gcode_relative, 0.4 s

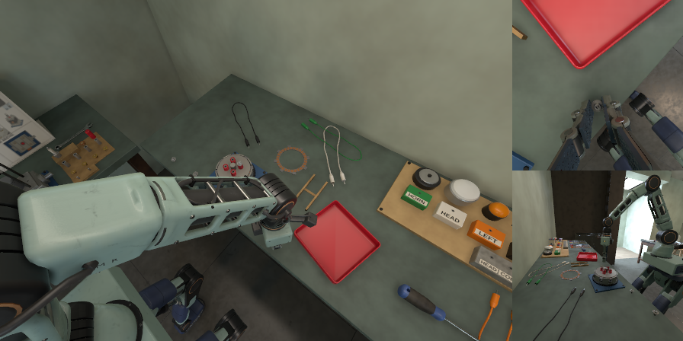R 446 -131 31, 0 0 -100, -58 -81 0, 17. Base. Camera 316 -253 689, 35 41 -84, 66 -75 -9

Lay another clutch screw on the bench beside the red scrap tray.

G91 G1 X0.0 Y0.0 Z0.0 A0.0 B0.0 C0.0 S28.5
